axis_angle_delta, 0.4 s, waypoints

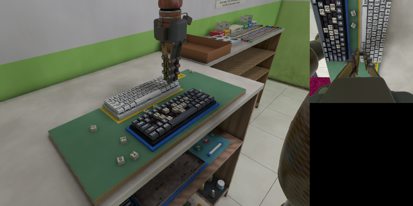R 520 247 92, 0 0 -100, 97 24 0, 14. Camera 45 595 364, 72 -43 -54, -53 -85 -3

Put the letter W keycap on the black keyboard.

position: -7.8 9.6 0.0; rotation: 0.20 0.02 -0.98 2.5; gripper: 1.3
